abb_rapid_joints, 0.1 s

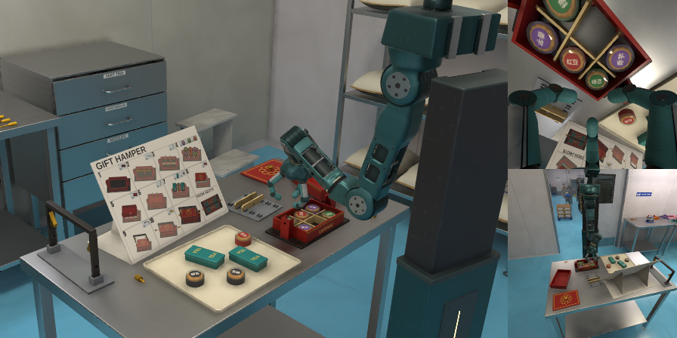R joints -17 6 114 -38 -101 -110, 446 50 97, 14 9 -99, -45 89 2, 50, tips 0 -33 138, 29 17 138, -29 17 137. Torso joints 786. Base. Camera -916 1076 936, 77 -50 -40, -53 -84 4
MoveAbsJ [-17.3,6.3,113.6,-37.9,-100.8,-109.6], vmax, fine, tool0;
g_MoveTo 50.0;
Set_thumb [0.0,-33.3,137.8];
Set_index [28.9,16.7,137.6];
Set_middle [-28.8,16.6,137.4];
Set_torso [786.2];
Set_base [0.0,0.0,0.0];

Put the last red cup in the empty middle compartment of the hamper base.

MoveAbsJ [-27.0,8.3,112.1,-38.8,-99.4,-116.5], vmax, fine, tool0;
Set_thumb [0.0,-33.5,137.9];
Set_index [28.8,16.6,137.7];
Set_middle [-29.2,16.3,137.4];
